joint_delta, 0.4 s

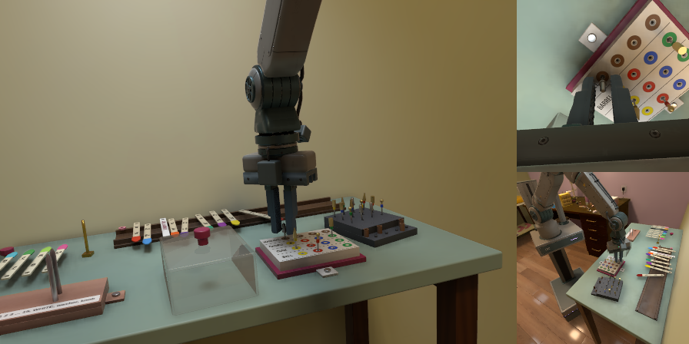R joints -24 45 2 93 -3 42 48, 563 239 46, 0 -1 -100, -34 -94 1, 16. Torso joints 560. Camera -25 176 232, 97 16 -16, 15 -99 -8

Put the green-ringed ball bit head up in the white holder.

R516472505491500539477500
